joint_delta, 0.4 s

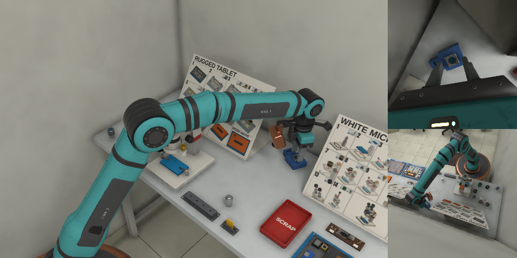R joints 16 30 74 0 75 -164, 912 -245 53, 0 0 -100, -54 -84 0, 46. Base. Camera 28 -745 934, 49 61 -62, 77 -64 -3

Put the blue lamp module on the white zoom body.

R499503508499489501496 B500500500
